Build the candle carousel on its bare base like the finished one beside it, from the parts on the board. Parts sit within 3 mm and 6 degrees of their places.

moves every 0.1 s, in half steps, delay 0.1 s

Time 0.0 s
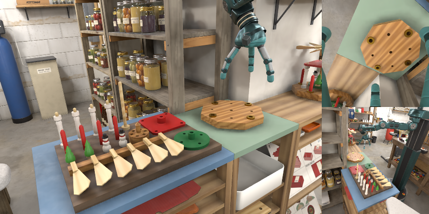C521 R572550442500600500446500584148t500416653i573542653m427542653e563472394

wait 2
R494500505500496502500
R489502509502490504500
R481502512503484506500
R474500519505478508500
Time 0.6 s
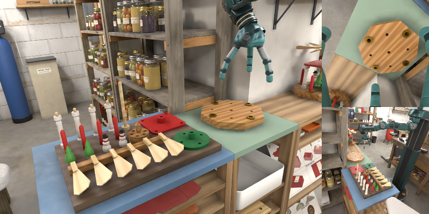C521 R571550443499600500443499582148t500416653i573542653m427542653e562474394

R466502522505474508500e485528494
R460502523507468509500e481536494
R454500521507462509500e479540490
R452498520507456509500e476542487
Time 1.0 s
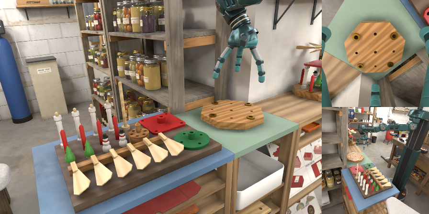C521 R564551447492600503428492569148t500416653i573542653m427542653e559479393

R447498514507452509500
R447494510507450507500
R446492502507446505500
R449492496506444503500
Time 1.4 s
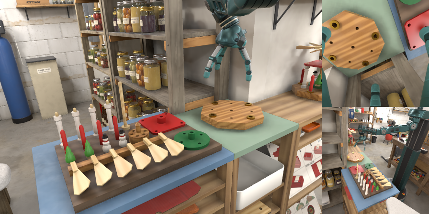C521 R553550450484599504410484540148t500416653i573542653m427542653e554489390

R452490487506444501500
R458488481506444499500
R463486474506444497500
R468486469503446494500
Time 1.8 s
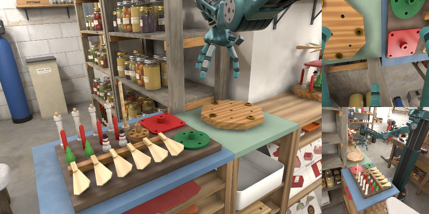C521 R542548448482598501402482499148t500416653i573542653m427542653e548501384

R474486467503450492500
R480484464505454491500
R484484464505458489500
R490486465503462490500
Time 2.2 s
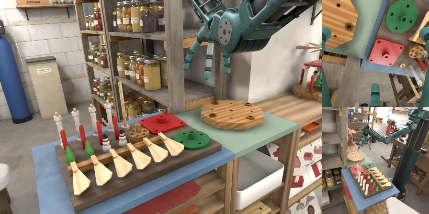C521 R536544441488599499408488462148t500416653i573542653m427542653e544511377

R494488466501466490500
R499490470503472490500
R499490476503478492500
R500492482501482494500
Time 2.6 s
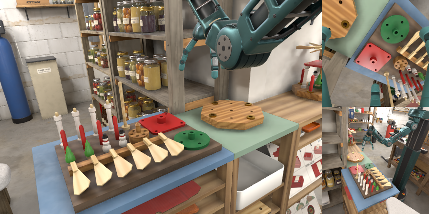C521 R535542434496600499421497439148t500416653i573542653m427542653e542518370

R501494488500488496500
R499498494500494498500
R500500498500498498500
hold
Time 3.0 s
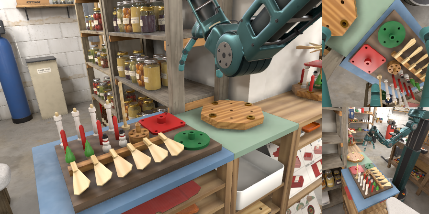C521 R536540431500600500427500432148t500416653i573542653m427542653e542520368

hold
Rt500500499i498499500m502499500
Rt500511503i488493504m512493504
Rt500525507i483490505m517490505
Rt500525506i483490504m517490504
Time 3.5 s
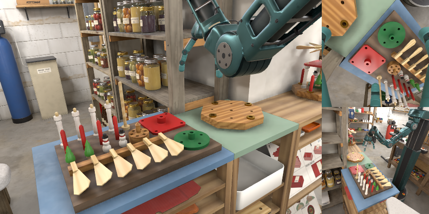C521 R536540431500600500427500432146t500418653i570540653m430540653e541520368

Rt500525504i483490503m517490503
Rt500524502i483490502m517490502
Rt500521500i483490500m517490500
Rt500516498i483490499m517490499
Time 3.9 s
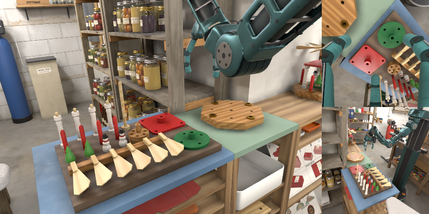C521 R536540431500600500427500432093t500449660i549528658m451528658e541520368

Rt500510497i483490498m517490498
Rt500510496i485491497m515491497
Rt500511495i488493496m512493496
Rt500509496i492495497m508495497
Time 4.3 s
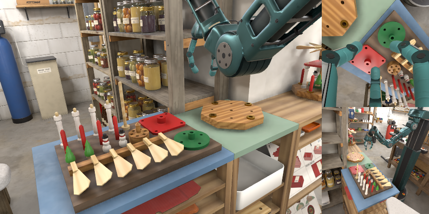C521 R536540431500600500427500432050t500467657i529517657m471517657e541520368

Ri495497497m505497497 B501500499
Rt500502499 B509500493
R500500500 B522500483
B538499470
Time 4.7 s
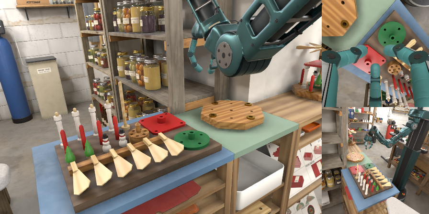C521 R536540431500600500426500432031t500476653i521512653m479512653e541520369

R497506510 B549498461
B556498456
B557498457
B552498460
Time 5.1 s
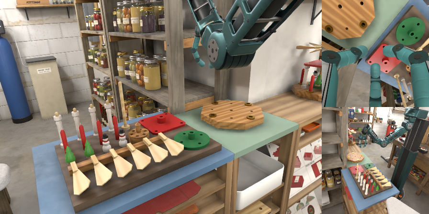C521 R541540452500600500420500441030t500476653i520512652m480512652e540520389

B542499467
B528499478
R501496492 B513500490
R499496492
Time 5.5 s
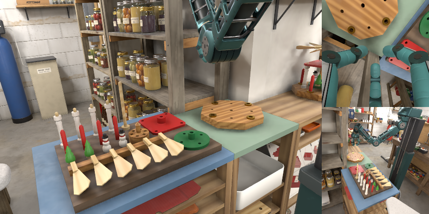C521 R548541472500600499414500449030t500476653i520512652m480512652e541520408

hold
hold
hold
hold
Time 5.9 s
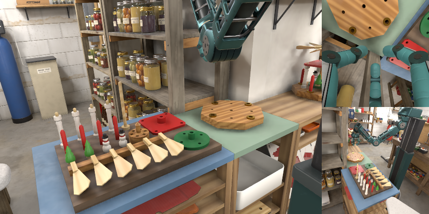C521 R548540471500600500414500449030t500476653i520512652m480512652e540520409

hold
hold
hold
hold
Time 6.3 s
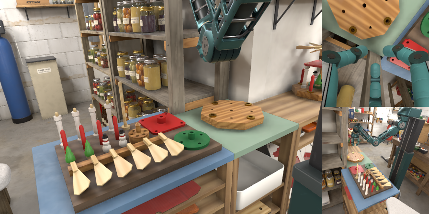C521 R548540472500600500414500449030t500476653i520512652m480512652e540520409

R481502496500498500500
R457504493500494500500
R430506486500488500500
R411508480500484500500
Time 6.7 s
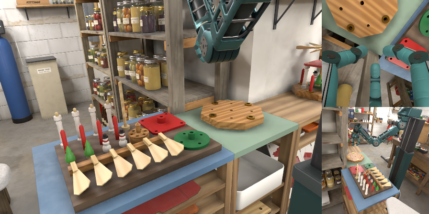C521 R544541470500600500415500447030t500476653i520512652m480512652e538521408

R401508475500482500500
R397508475500480500500
R397508475500480500500
R397508475500480500500
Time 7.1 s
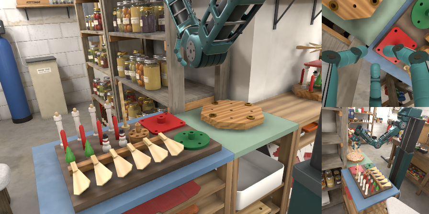C521 R523542466500600500423501437030t500476653i520512652m480512652e528523404

R398506473500480500500
R398502471500482502500
R398500471500484502500
R398500471500484500500
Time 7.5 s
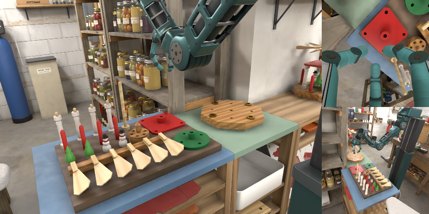C521 R501544460501600501433501426030t500476653i520512652m480512652e518522399

R398502471500482500500
R398504469498482502500
R400502471498484502500
R404504473500484502500
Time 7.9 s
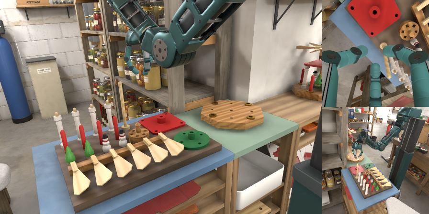C521 R479544453501600500443500418030t500476653i520512652m480512652e507519395

R423510477500486502500
R446518484500490500500
R471530493
R490544497
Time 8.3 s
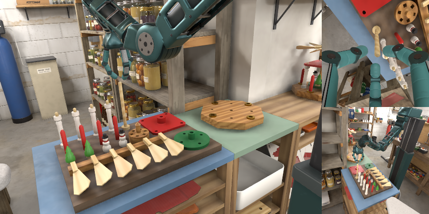C521 R462546448501600500451500413030t500476653i520512652m480512652e499514392

R500554500500500502500
R502556500
R502556500
R502556500
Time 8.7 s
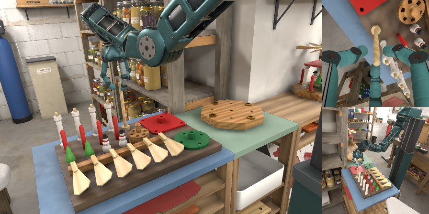C521 R461557448500600500452500413030t500476653i520512652m480512652e500517390

R500548500
R500538500
R500522500
hold
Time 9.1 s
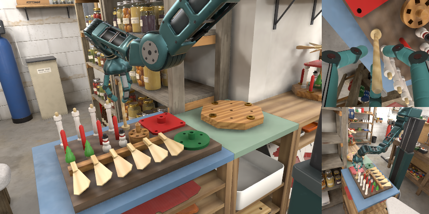C521 R461567448500600500452500413030t500476653i520512652m480512652e501519389

hold
hold
Rt500506500i496498500m504498500
hold
Ri496498500m504498500
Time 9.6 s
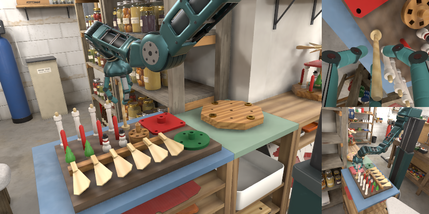C521 R461568448500600500452500413029t500477653i520511652m480511652e501519389

Rt500506500i496498500m504498500
Rt500505500i496498500m504498500
Rt500506500i496498500m504498500
Rt500506500i496497500m504497500
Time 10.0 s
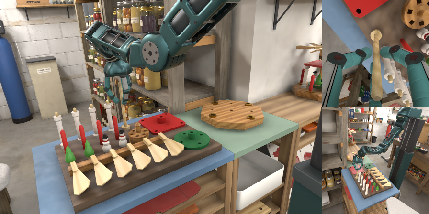C521 R461568448500600500452500413017t500485653i515509652m485509652e501519389

Rt500506500i496497500m504497500
Rt500506500i496497500m504497500
Rt500504497i495497497m505497497
Rt500511493i486492491m514492491
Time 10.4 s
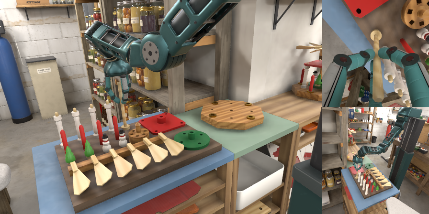C521 R461568448500600500452500413009t500490654i512507653m488507653e501519389

Rt500517489i477487484m522487484
R500490500t500518489i476486483m523487483
R500470500
R510458503
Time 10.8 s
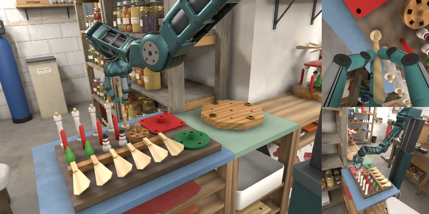C521 R461568448500600500452500413005t500492652i511506652m489506652e501519389

R527458505500504500500
R551464510500508500500
R576466518500512500500
R595468521498516500500
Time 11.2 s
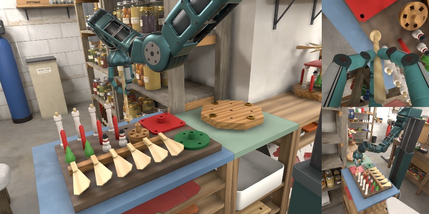C521 R466559449500600501449500414005t500492652i511506652m489506652e504520390

R603470523498518500500
R605476522500516500500
R605484524500516498500
R607492524500518498500
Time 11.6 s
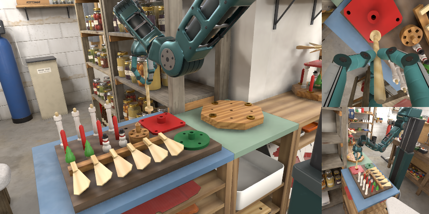C521 R488553454499600500439500421005t500492652i511506652m489506652e514525393

R607498522500518498500
R607502522500516498500
R607504524500516500500
R607504524500516500500
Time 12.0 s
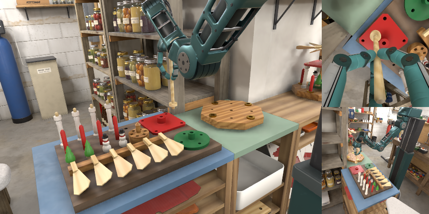C521 R511552459500600500429500429005t500492652i511506652m489506652e524528396

R607506522500516498500
R607504522500518498500
R607506522500518500500
R607506524500516500500
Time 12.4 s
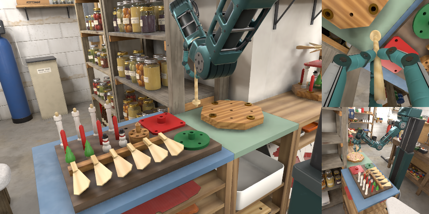C521 R534553464500600500421500439005t500492652i511506652m489506652e535529398

R607506522500516498500
R601506523502516498500t500516490i476487483m523488484
R593508520500514500500i476487483m523488484
R572512516500512500500i476487483m523488484
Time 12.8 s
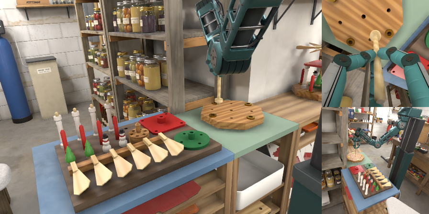C521 R557555469500600500414500449005t500492652i511506652m489506652e546528402

R545518509i476487483m523488484
R521518504502504498500i476487483m523488484
Ri476487483m523488484
Ri476487483m523488484
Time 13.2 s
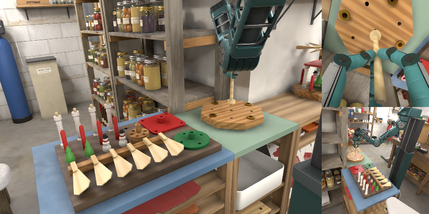C521 R569558472500600500411500454005t500492651i511506652m489506652e551527403

Ri476487483m523489484
Ri476487483m523489484
R502508500498500500500i476487483m523489484
R504520502496500502500i476487483m523489484
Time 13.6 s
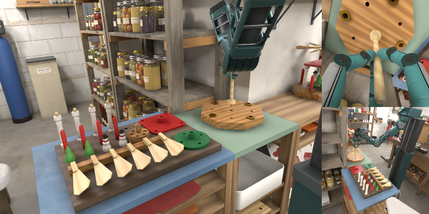C521 R569558472500600500411500454005t500492651i511506652m489506652e551527403

R504526502496500504500t500516491i476487483m523489484
R502526500i476488483m523489484
R502524500i476488483m523489484
R500522500i476488482m523489484
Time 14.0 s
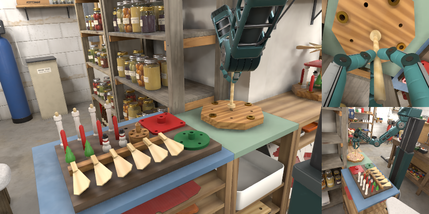C521 R569563472498600498411497454005t500492652i511506652m489506652e552527403

R500516500i476488483m524489484
Ri476488483m524489484
Ri476488483m524489484
Ri476488483m524489484
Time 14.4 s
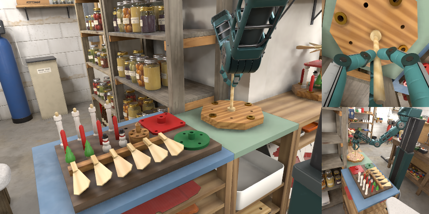C521 R569566472498600498411497454005t500492652i511506652m489506652e552528402

Ri476488483m524489484
Rt500508496i487494493m513494493
Rt500499500i499500500m501500500
Ri501500500m499500500
Rt500498500i501501500m499501500
Ri501501499m499501499
Rt500497499i502501499m498501499
Rt500490500i508504500m492505500
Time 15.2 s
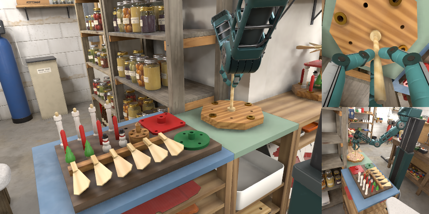C521 R569566472498600498411497454010t500490652i513508652m487507652e552528402

Rt500488500i509505500m491505500
Rt500490501i506504501m493504501
Ri502501501m498501501
R500490500
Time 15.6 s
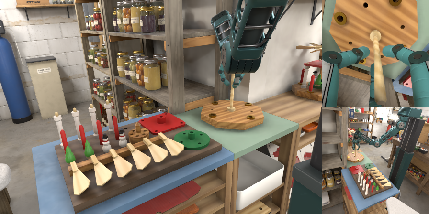C521 R569566472498600498411497454029t500479652i521512652m480512652e552528402

R500470500
R500450500
R500440500
R500436500
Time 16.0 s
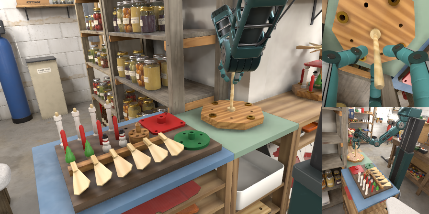C521 R569561472498600498411497454030t500477652i520512653m480512653e552527403

R500436500
R500444496498500502500
R499460490498502504500
R495486474497506508500
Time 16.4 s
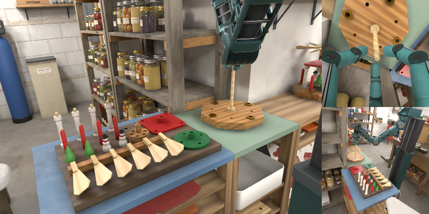C521 R569547471498600498411497454030t500477652i520512653m480512653e552522407

R491516457498512514500
R482548450496518521500
R473576453497522527500
R463588458497524528500
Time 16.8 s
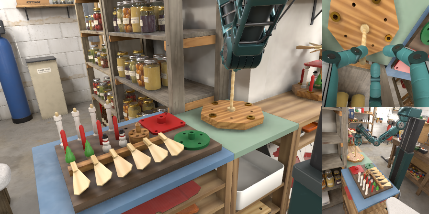C521 R567550463487599497408487462030t500477652i520512653m480512653e554526403

R457588457497526528500
R455580455497528527500
R452572451499528526500
R452564447501530526500
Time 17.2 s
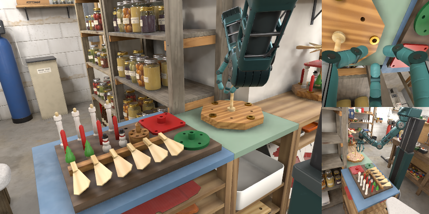C521 R557568454467594500407467480030t500477652i520512653m480512653e554535391

R452556445501530526500
R451546441501530524500
R449536439501530524500
R447528438500532522500
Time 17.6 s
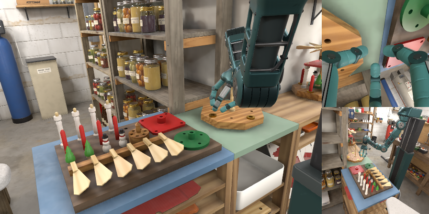C521 R547580442451587510413451501030t500477652i520512653m480512653e553543375

R447520438500532522500
R446510434500532522500
R446500432500532522500
R448490435500530520500
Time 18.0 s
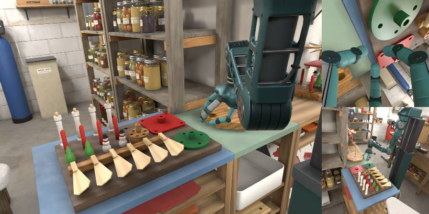C521 R535584429441577523425437520030t500477652i520512653m480512653e550548356

R453486443500526516500
R465492458499518512500
R481508476499510508500
R493514491498506504500
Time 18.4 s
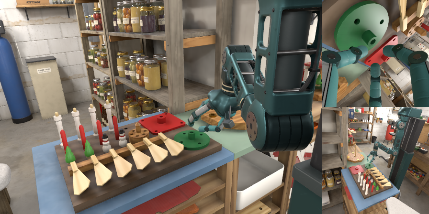C521 R525582417438570535438429533030t500477652i520512653m480512653e549548339

hold
hold
hold
Rt500507501i503502500m496502500
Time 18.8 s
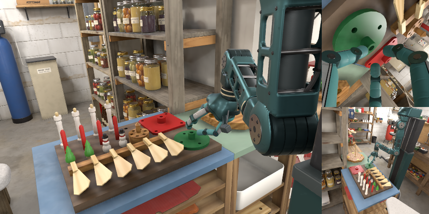C521 R524584416438569537440428535030t500477652i520512653m480512653e549548337

Rt500515494
Rt500518491
Rt500517491
Rt500516489
